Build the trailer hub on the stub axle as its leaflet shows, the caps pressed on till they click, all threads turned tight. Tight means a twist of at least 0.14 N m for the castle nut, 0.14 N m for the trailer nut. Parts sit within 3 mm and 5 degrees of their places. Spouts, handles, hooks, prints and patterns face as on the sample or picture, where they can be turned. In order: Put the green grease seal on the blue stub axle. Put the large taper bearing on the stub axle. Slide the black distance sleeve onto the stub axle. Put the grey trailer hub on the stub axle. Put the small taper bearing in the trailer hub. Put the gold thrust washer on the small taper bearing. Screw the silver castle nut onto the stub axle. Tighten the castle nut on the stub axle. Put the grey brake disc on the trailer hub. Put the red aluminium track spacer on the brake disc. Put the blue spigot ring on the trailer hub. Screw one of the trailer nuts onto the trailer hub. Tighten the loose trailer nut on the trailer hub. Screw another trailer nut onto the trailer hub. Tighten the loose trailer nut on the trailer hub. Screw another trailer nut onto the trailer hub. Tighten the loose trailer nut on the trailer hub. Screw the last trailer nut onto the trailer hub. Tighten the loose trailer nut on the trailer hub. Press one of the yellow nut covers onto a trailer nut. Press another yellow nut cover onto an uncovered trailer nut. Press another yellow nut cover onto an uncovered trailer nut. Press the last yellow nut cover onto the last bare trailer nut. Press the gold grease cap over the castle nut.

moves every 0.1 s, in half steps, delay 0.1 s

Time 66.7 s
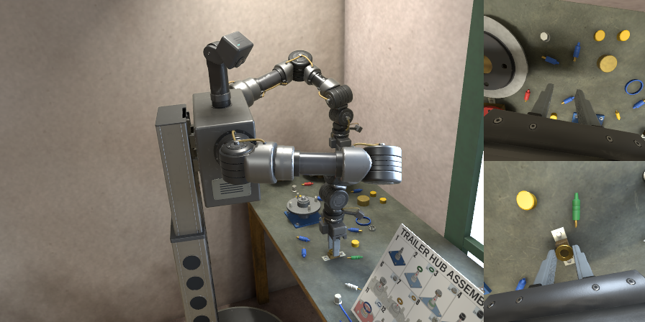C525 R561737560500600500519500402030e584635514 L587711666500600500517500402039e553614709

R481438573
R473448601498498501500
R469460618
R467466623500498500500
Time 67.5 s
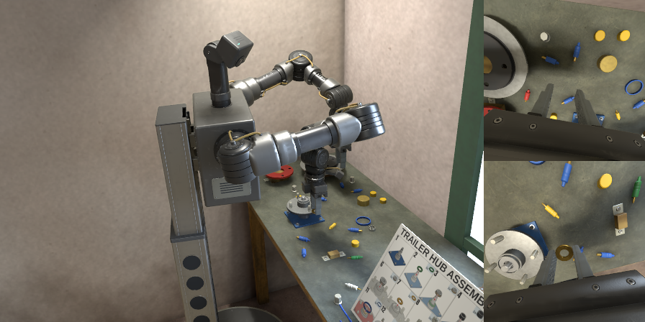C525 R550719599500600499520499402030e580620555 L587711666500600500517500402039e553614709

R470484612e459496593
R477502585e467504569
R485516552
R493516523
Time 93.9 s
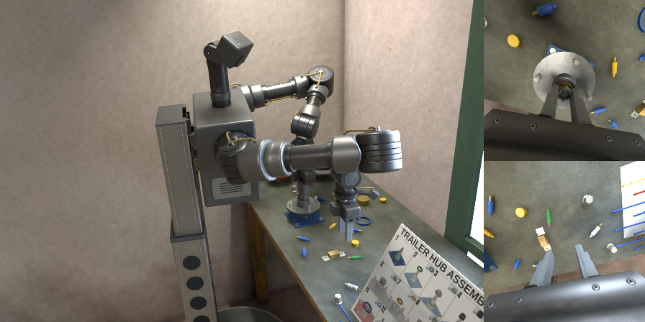C525 R567711543500600500522500402039e574615490 L543721624500600500535500406021e568623671

L498500501500612500500
L497500502500612500500
L497500502500612500500
L497500502500612500500e500496496
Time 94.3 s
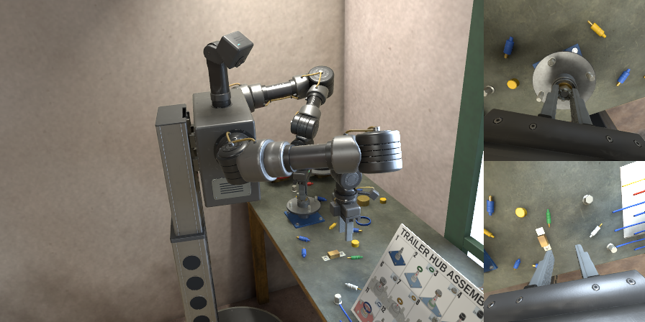C525 R567711543500600500522500402039e574615490 L543721624500600500457500410021e568623671

L497500502500612500500
L497500502500612500500
L497500502500612500500
L498500501500604500500
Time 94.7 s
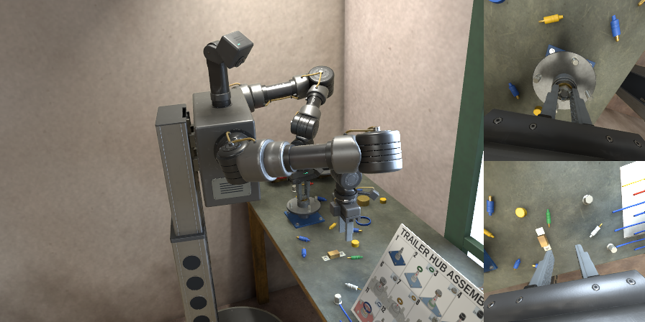C525 R567711543500600500522500402039e574615490 L543721624500600500405500467021e568623671

L498500501500570500500
hold
L498500501500506500500
hold
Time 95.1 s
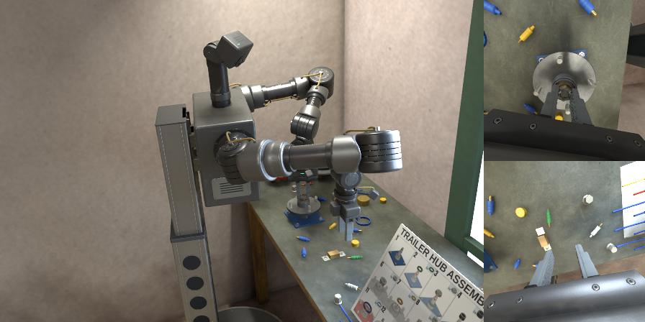C525 R567711543500600500522500402039e574615490 L543721624500600500400500507021e568624671

hold
L498500501500498500510
L498500501500490500500
L498500501500452500500e500496500
L498500501500410500500
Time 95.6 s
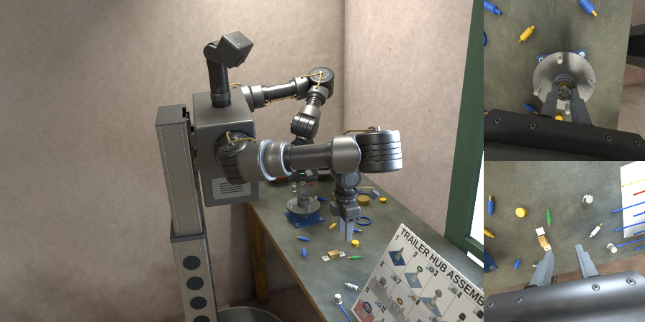C525 R567711543500600500522500402039e574615490 L543721624500600500400500506024e568624671

L500500500500388500500
L500500500500384500500e500496500
L500500500500384500500
L500500500500382500500
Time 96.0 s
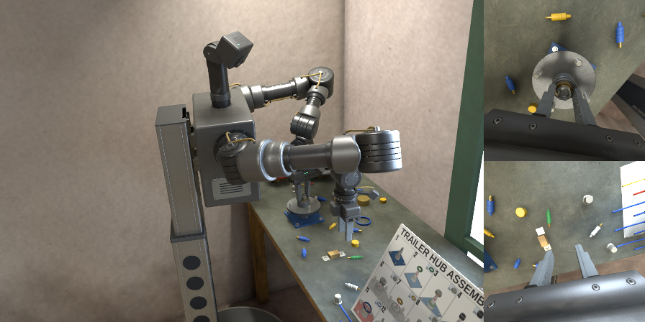C525 R567711543500600500522500402039e574615490 L543722624500600500421500439031e568623671

L500500500500382500500e500494500
L500500500500384500500
L500498500502384499500
L500498500500390500500
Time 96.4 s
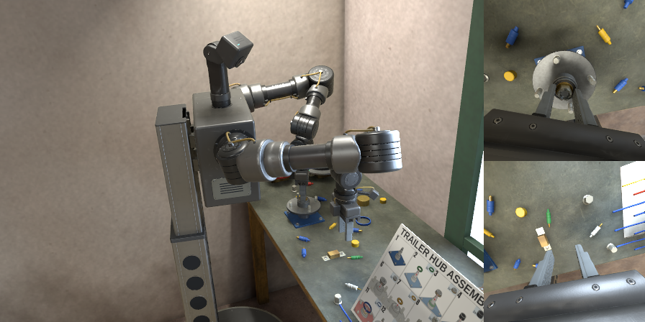C525 R567711543500600500522500402039e574615490 L543722624500600500492500400031e568622671

L500500500500430500500
L498500501500472500483
hold
L500500500500504500500
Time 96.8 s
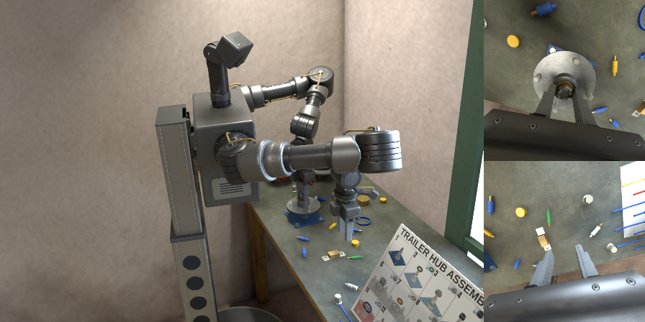C525 R567711543500600500522500402039e574615490 L543721624500600500543500410031e568623671

L500500500500522500500
L501500502500542500500
L501500502500554500500e500494500
L501500502500556500493
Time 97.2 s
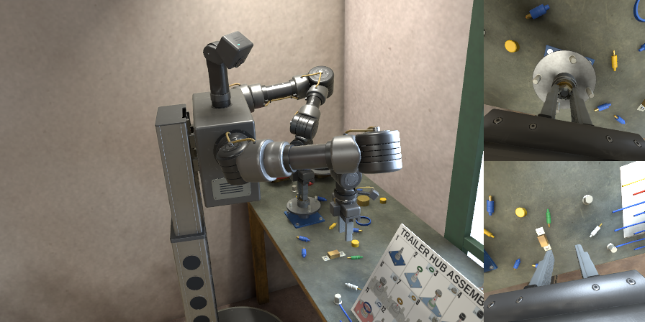C525 R567711543500600500522500402039e574615490 L543721624500600500529500404021e568623671

L501500502502556499500
L501500502500556500500
L501500502500556500500
L501500502502556499500
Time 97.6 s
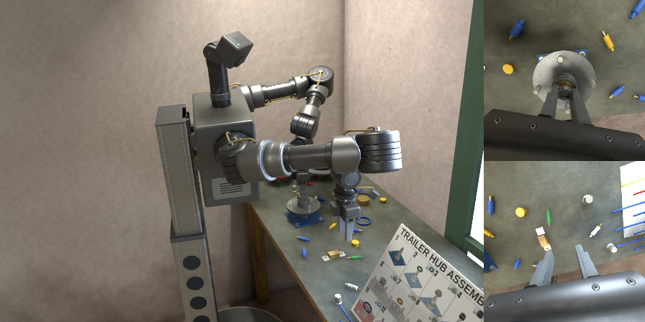C525 R567711543500600500522500402039e574615490 L543721624500600500490500401021e568623671

L500500500500556500500
L500500500500556500500
L500500500500556500500e500494496
L500500500500556500500
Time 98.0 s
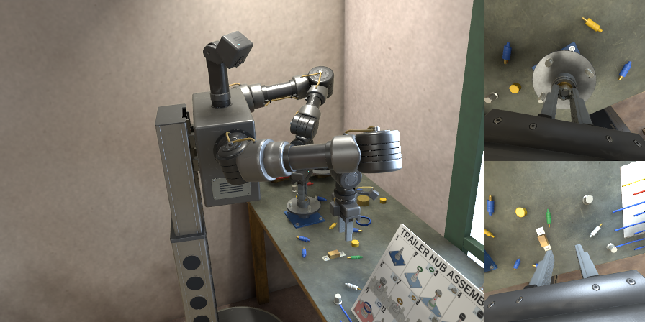C525 R567711543500600500522500402039e574615490 L543721624500600500452500412021e568623671

L500500500500556500500
L500500500500556500500
L500500500500556500500
L500500500500556500500
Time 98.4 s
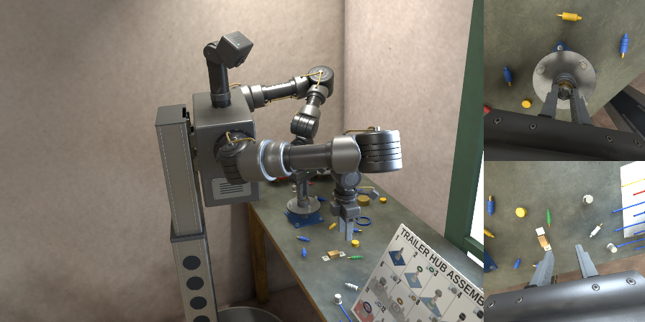C525 R567711543500600500522500402039e574615490 L543721624500600500422500438021e568623671

L499500498500556500500
L500500500500498500500
hold
hold
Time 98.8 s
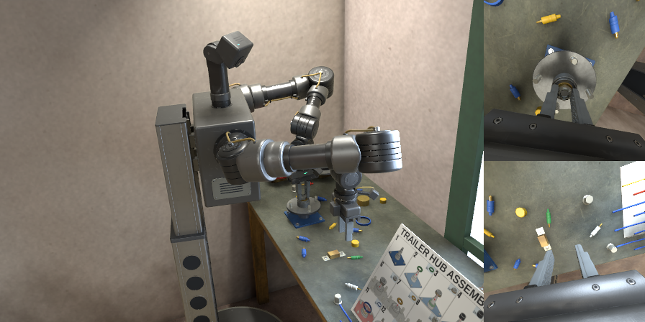C525 R567711543500600500522500402039e574615490 L543721624500600500409500459022e568623671

hold
hold
L500500500500500500510
L500500500500500500508
hold
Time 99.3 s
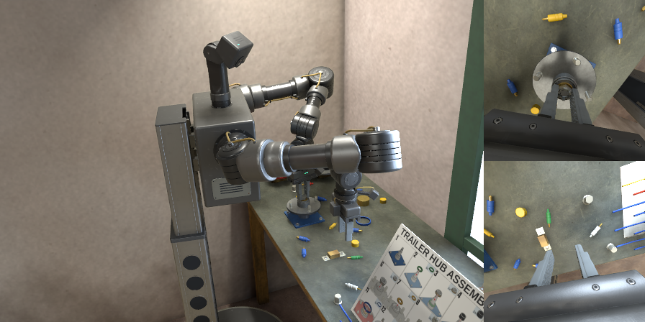C525 R567711543500600500522500402039e574615490 L543721624500600500412500453022e568624671

hold
hold
L500496500
L500482500
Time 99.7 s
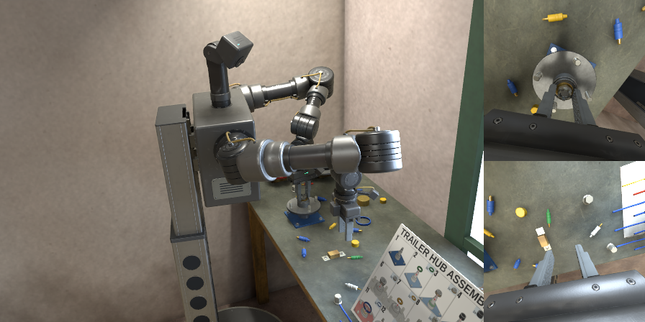C525 R567711543500600500522500402039e574615490 L543721624500600500412500453029e568624671

L501466497
L508460479
L517466455
L530474426e500472439
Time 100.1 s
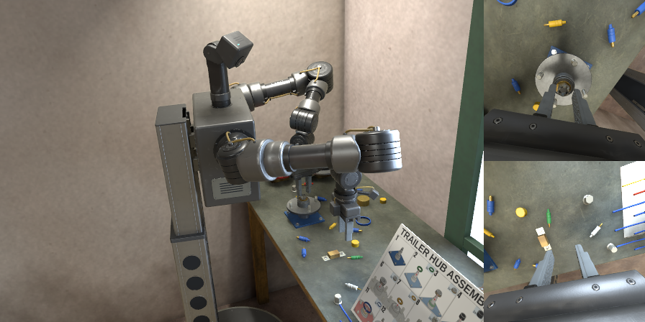C525 R567711543500600500522500402039e574615490 L544715621500600500412500453029e568618670

L537482407e500480423
L541488398
L537492400
L529494421499500498500
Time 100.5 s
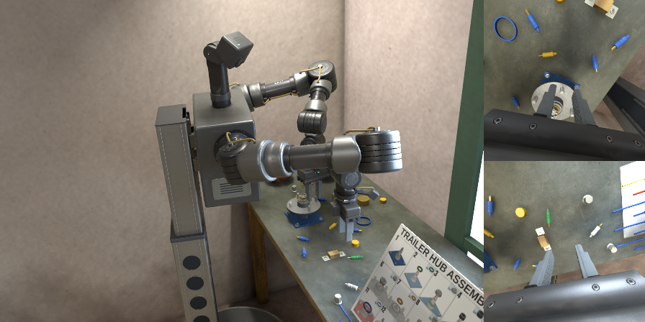C525 R567711543500600500522500402039e574615490 L552712602499600501412500453029e568614656

L520496445
L512498474
hold
L500500500
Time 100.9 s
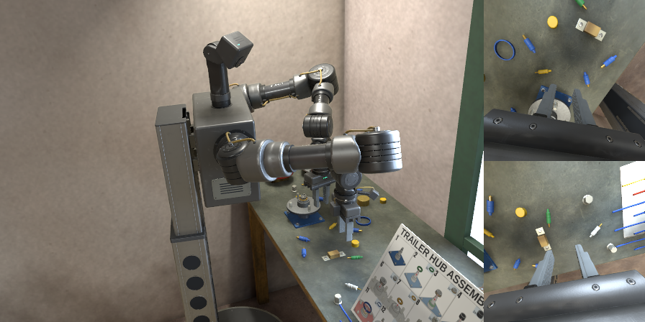C525 R567711543500600500522500402039e574615490 L556711592500600500412500453029e567615646

hold
hold
B500500502
B501500510
B502500521
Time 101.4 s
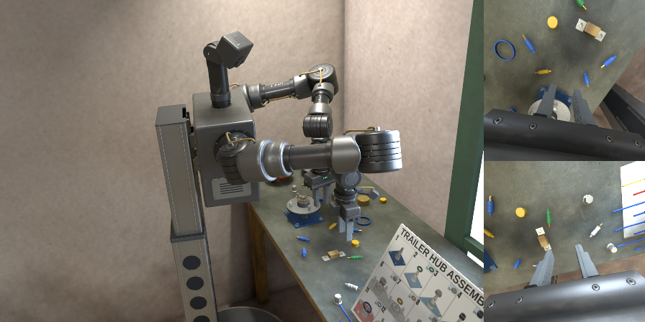C525 R567711543500600500522500402039e574615490 L555711592500600500412500453029e567615646

L500500504 B502500532
B503500542
R500500504 B504500552
B505500560
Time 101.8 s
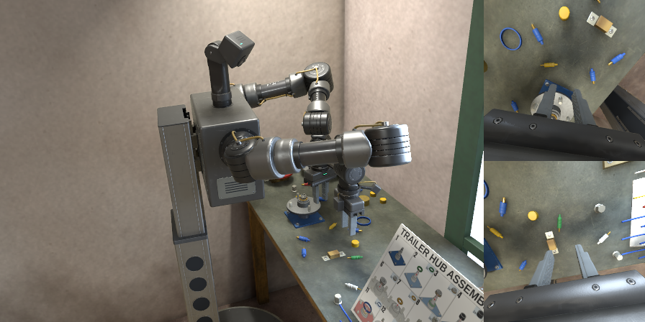C525 R571711552500600500530500405039e584615500 L556711600500600500416500446029e563615655

L501500502 B505500566
R501498502 B505500571
B506500577
B506500580
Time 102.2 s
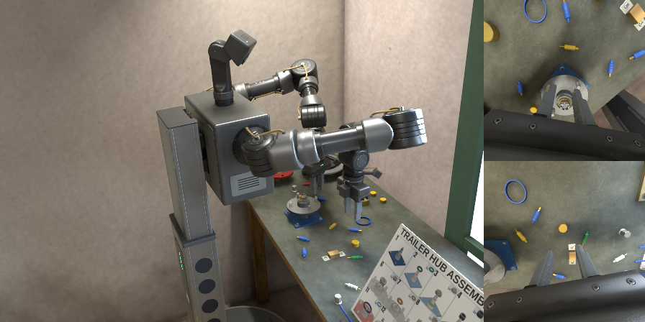C525 R579711574500600500548500412039e601615525 L555711618500600500428500431029e551615673

B506500580
B506501581
R498500500 B507500579
B506500576
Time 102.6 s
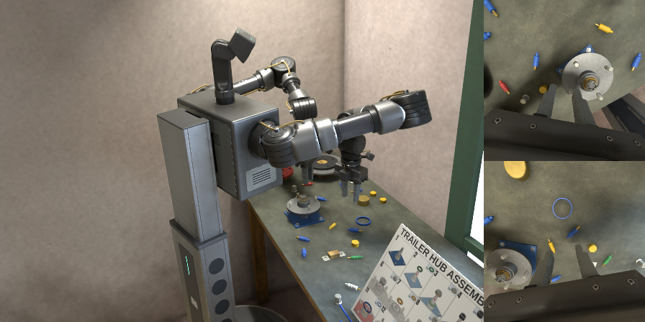C525 R583711603500600500567500426039e616615560 L548711640500600500447500415029e532615692

B506500571
B505500565
B504500558
B504500549
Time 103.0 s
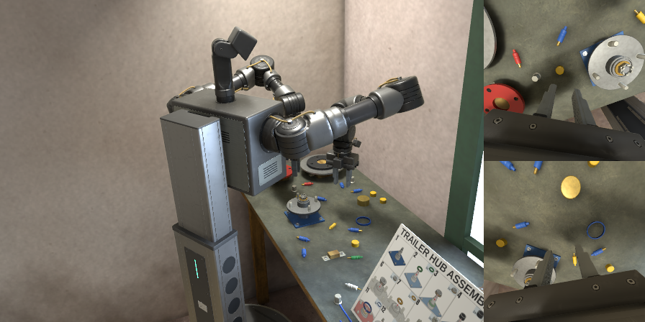C525 R580711628500600500582500442039e621615593 L539711657500600500466500406029e511615704

B503500538
R501500496 B502500528
B501500518
hold
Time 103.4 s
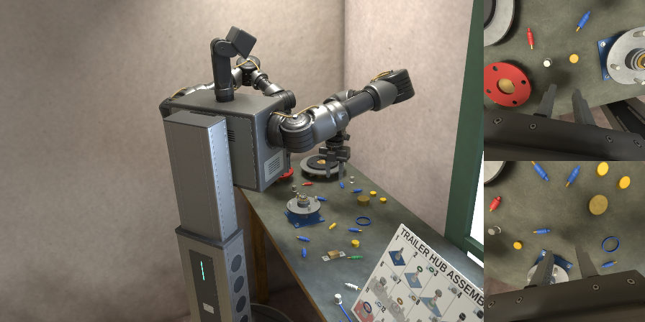C525 R576711642500600500588500453039e621615612 L531711666500600500478500403029e499615709

L501498496
hold
hold
R500500500 L499500502
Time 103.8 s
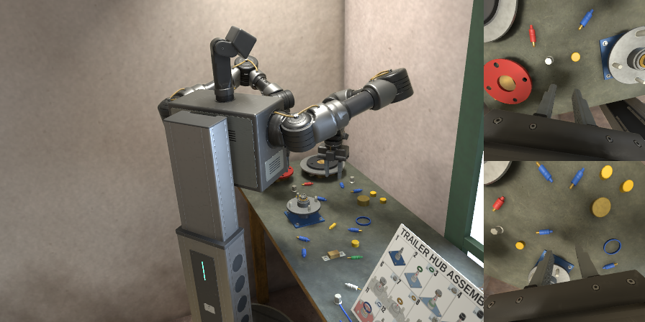C525 R575711643500600500589500454039e621615614 L531711666500600500479500402029e497614709

hold
hold
hold
R511502523500516500531 L519502519500472500540
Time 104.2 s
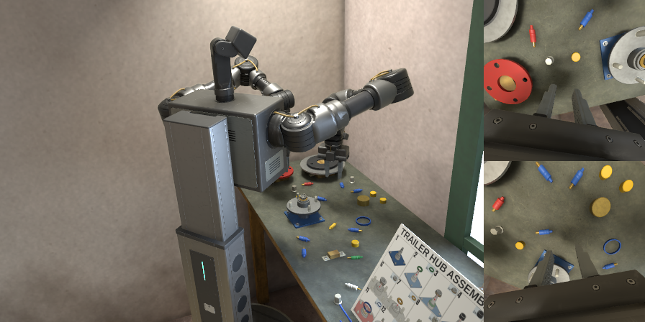C525 R575711643500600500589500454039e621615614 L531711666500600500479500402029e497614709

R525506551500534500500 L539506540500440500500
R541508581500558500500 L551508561500412500500
R550512603500576500500 L555510571500396500500
R556512616500590500500 L551508576500388500500e494520511
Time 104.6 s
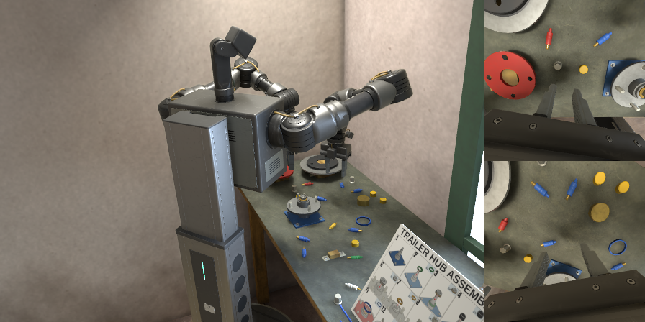C525 R580712652500600500576500435064e621616616 L537712673500600500515500401029e497617711

R556512618500596500500 L545508574500388500500e499506502
R556512618501600498500 L541508575501388498500e499506502
R556514616501598498500 L534508575503388499500e498520506
R557520614501594498500 L527508578502386501500e499514504
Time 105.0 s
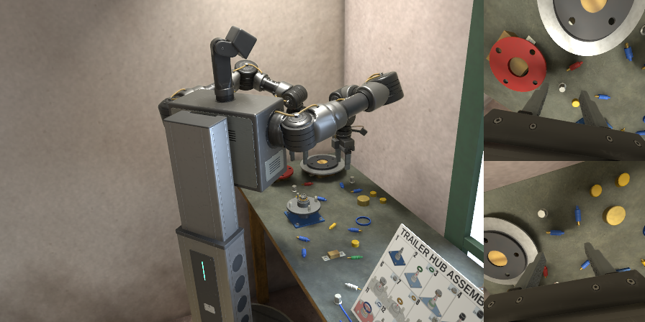C525 R592715676499600499519500402070e616620626 L547714688500600500582500442062e496620712

R553526606501584498500 L524508582500388500500e499516504
R539534580503564499500 L520508585501388498500e495526509
R523538550503540499500 L514510585501386498500e499522504
R510528520501518498500 L507516587502386501500e502522501
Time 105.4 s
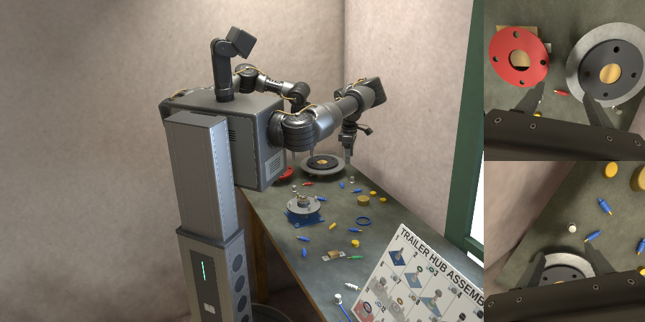C525 R602720696499600499461499408070e606628640 L552715705500600499598500519069e496625713

R503510505 L505520586502392501500
L500532570500412500500
L498538550501438498500
L498528525502466501500
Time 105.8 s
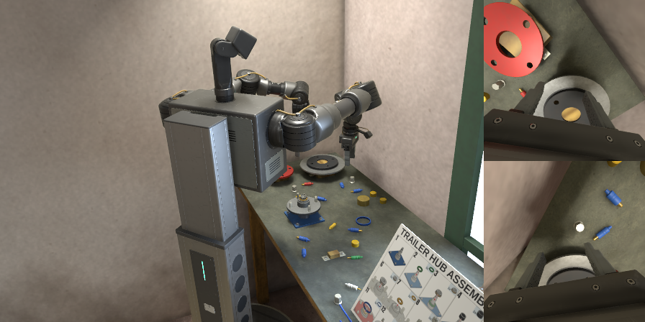C525 R604723699500600500454500411070e604631643 L554720722500600499559501581069e496631713

L499510508
hold
hold
hold
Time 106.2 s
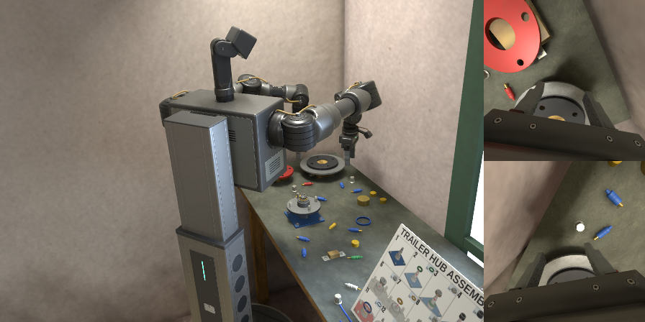C525 R604723699500600500454500411070e604631643 L553723726499600500546500589069e497635712

R492514506 L494516504
R485530512 L489532507
R483546513 L487546508
R485552512 L491550509501500498500
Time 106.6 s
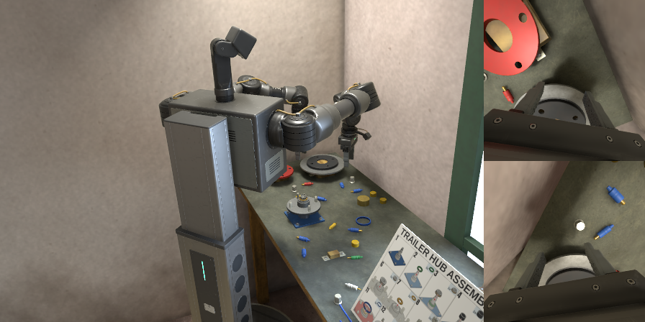C525 R602726700500600500454500411070e602633644 L552726726499600500546500589069e497637713

R492546506 L494546504
R496534501 L500534500
R496518501502500501500 L503518497
R495506503 L506506496
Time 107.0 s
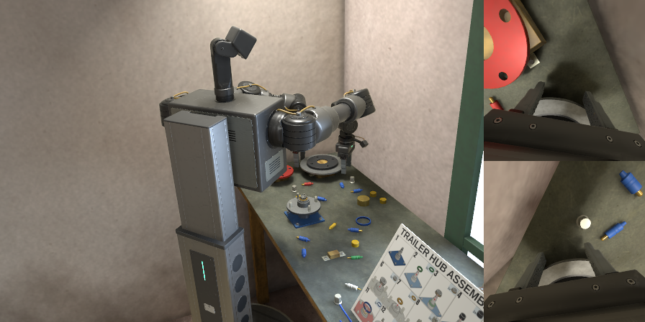C525 R600735702500600499454500411070e599640646 L551736727500600500546500589069e496643713

R492500506 L508500494
R487498506 L511498493
R483500507 L516498490
R480500510 L521498488
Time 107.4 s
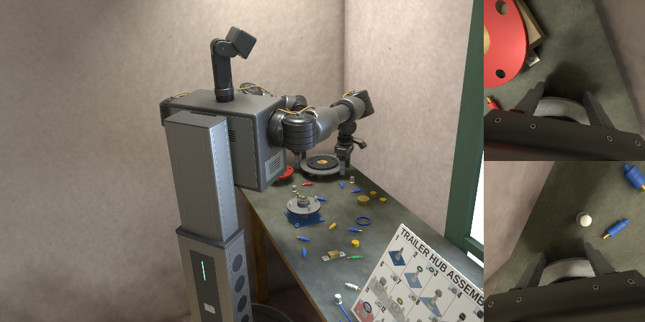C525 R599736702500600500454500411070e599641647 L552736727500600501546500589069e498644711

R477500511 L521498486
L521498486
L521498486497500495500
hold
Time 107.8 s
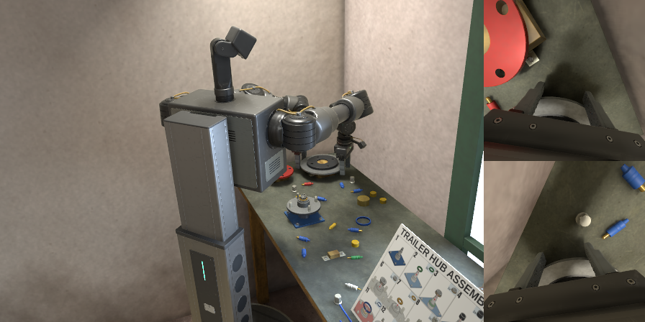C525 R599736702502600499453500412070e598641648 L552736727498600501546500589070e499644709

hold
R477482511 L521482486
R477466511 L521464486
R477444513 L521444486
R475436506e507454498 L519434481
